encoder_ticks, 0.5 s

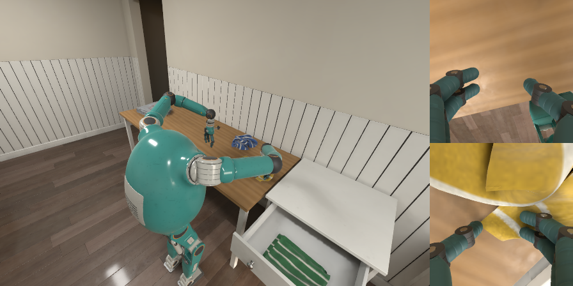R joints 80 44 -84 65 90 -72 93, 559 -215 823, 0 0 -100, 57 -82 0, 46, tips 0 -32 146, 12 31 147, -12 31 147. L joints 99 63 -94 104 -80 73 -51, 450 194 952, 0 0 -100, -35 -94 0, 56, tips 0 37 145, 12 -36 147, -12 -36 147. Torso joints 487. Base. Camera -372 -624 1666, 63 58 -52, 70 -71 5
2958,2545,1097,2792,3075,1227,3109,46,0,-32,146,12,31,147,-12,31,147,3175,2759,981,3232,1139,2878,1466,56,0,37,145,12,-36,147,-12,-36,147,487,0,0,2048

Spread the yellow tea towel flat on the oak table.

2952,2539,1096,2783,3071,1234,3105,47,0,-33,146,12,31,147,-12,31,147,3175,2759,981,3231,1139,2878,1466,56,0,37,145,12,-36,147,-12,-36,147,487,0,0,2048
